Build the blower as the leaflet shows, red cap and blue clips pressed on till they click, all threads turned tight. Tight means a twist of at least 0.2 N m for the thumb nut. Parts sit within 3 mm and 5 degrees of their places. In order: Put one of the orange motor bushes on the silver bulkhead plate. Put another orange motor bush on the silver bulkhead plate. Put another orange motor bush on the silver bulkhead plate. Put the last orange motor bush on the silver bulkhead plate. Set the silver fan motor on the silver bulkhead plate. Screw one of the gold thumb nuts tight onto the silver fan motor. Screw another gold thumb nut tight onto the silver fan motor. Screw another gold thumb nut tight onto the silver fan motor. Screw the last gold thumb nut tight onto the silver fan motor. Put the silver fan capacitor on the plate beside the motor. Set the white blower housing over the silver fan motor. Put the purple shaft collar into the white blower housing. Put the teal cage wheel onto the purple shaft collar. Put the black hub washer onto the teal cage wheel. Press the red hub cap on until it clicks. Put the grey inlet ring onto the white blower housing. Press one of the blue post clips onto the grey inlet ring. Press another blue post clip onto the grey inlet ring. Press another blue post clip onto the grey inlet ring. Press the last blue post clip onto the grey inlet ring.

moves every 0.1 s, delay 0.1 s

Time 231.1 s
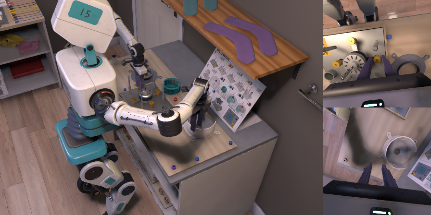C543 R542799533500600500572500569037e507722467 L467820633500600500435500576036e419720680

L500500500500444500500
L500500500500444500500e502495497
L500500500500446500500
L500500500500463500500
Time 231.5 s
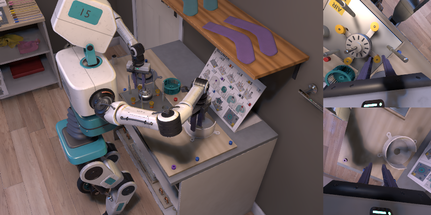C543 R542799533500600500572500569037e507722467 L467820632500600500400500501036e419718679

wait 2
L500500500500500500500
hold
L500500500500500500464
hold
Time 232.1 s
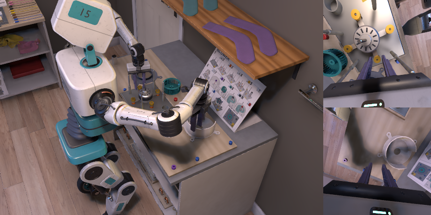C543 R542799533500600500572500569037e507722467 L467820632500600500402500479036e419718679

hold
hold
L500500500500501500500
L500500500500517500500
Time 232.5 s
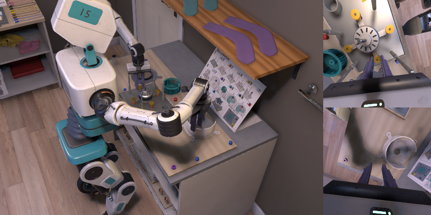C543 R542799533500600500572500569037e507722467 L467820632500600500402500479024e419718679

L500500500500538500500e500500500
L500500500500548500500
L500500500500550500500
L500500500500551500500
